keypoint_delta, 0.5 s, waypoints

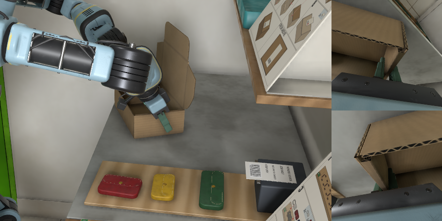R 31 666 1279, 44 89 14, -34 3 94, 9. L -58 653 1490, 44 89 14, -34 2 94, 13. Base. Camera 694, 2 43 90, 100 -4 0

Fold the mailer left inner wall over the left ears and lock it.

R498513500501499505506500487 L502507501502499497497500514 B500500500
